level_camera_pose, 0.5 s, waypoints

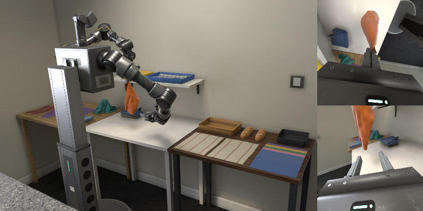R -142 674 2047, -63 7 78, 78 0 63, 50. L -265 443 2172, -16 98 12, -59 0 -80, 2. Base. Camera 1645, -2 29 96, 100 6 0
R465668762437507578578500563050 L434611793484598512441500420002 B500500500

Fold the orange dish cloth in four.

R465668762437508577578500563040 L433611793484598513438500422000
